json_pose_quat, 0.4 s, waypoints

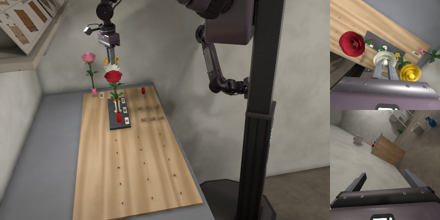R -102 -290 884, -82 -55 -18, -21 57 -79, 110. L 508 217 1144, 0 0 -100, 86 -51 0, 15. Base. Camera -217 1272 1552, 37 -81 -46, -92 -40 -4
{"right": {"position": [-0.102, -0.290, 0.884], "rotation": [0.465, -0.132, -0.755, 0.442], "gripper": 0.110}, "left": {"position": [0.508, 0.217, 1.144], "rotation": [0.001, 0.870, 0.494, -0.002], "gripper": 0.015}, "base": [0.000, 0.000, 0.000]}

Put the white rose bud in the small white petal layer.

{"left": {"position": [0.509, 0.217, 1.144], "gripper": 0.023}}
